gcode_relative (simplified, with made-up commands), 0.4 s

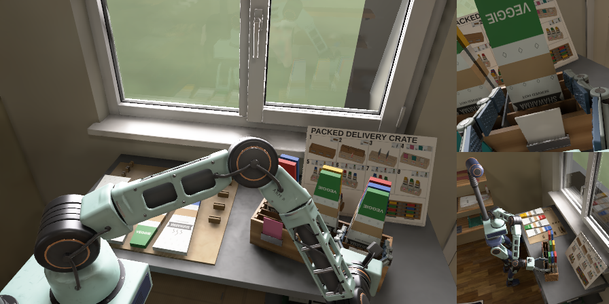R 350 -602 148, 93 -25 -25, -26 -96 0, 97. Base. Camera -342 -384 846, 82 18 -55, 21 -98 -1

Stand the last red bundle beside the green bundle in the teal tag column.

G91 G1 X-24.9 Y10.2 Z9.2 A0.3 B0.4 C0.0 S96.7
